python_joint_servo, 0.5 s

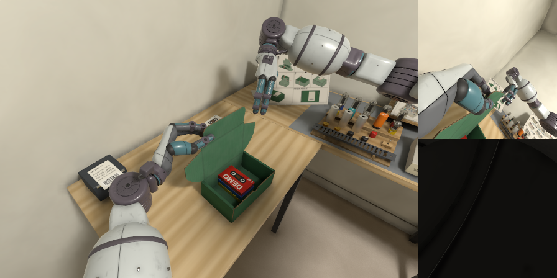R joints 77 49 -47 77 117 -102 -83, 682 -312 247, -10 20 -97, -38 90 23, 109, tips 21 -7 153, 30 123 155, 5 122 155. L joints 58 31 -45 86 136 -45 -8, 707 -44 249, -43 -90 -10, -86 44 -24, 0, tips 23 -47 152, 30 -70 155, 6 -65 153. Torso joints 513. Base. Camera 397 292 615, 51 -57 -64, -74 -67 0
right.servo_j([1.349, 0.852, -0.816, 1.345, 2.048, -1.789, -1.443])
right.gripper.move(0.109)
right.move_thumb(0.021, -0.007, 0.153)
right.move_index(0.030, 0.123, 0.155)
right.move_middle(0.005, 0.122, 0.155)
left.servo_j([1.006, 0.544, -0.788, 1.507, 2.371, -0.779, -0.144])
left.gripper.move(0.000)
left.move_thumb(0.023, -0.047, 0.152)
left.move_index(0.030, -0.070, 0.155)
left.move_middle(0.006, -0.065, 0.153)
torso.move(0.513)
base.move(0.000, 0.000, 0.000)

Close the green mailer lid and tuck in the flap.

right.servo_j([1.352, 0.850, -0.816, 1.342, 2.047, -1.790, -1.442])
right.move_thumb(0.022, -0.007, 0.153)
right.move_index(0.030, 0.122, 0.155)
left.servo_j([0.945, 0.488, -0.679, 1.495, 2.350, -0.874, -0.476])
left.move_thumb(0.023, -0.063, 0.147)
left.move_index(0.029, -0.054, 0.149)
left.move_middle(0.006, -0.061, 0.151)
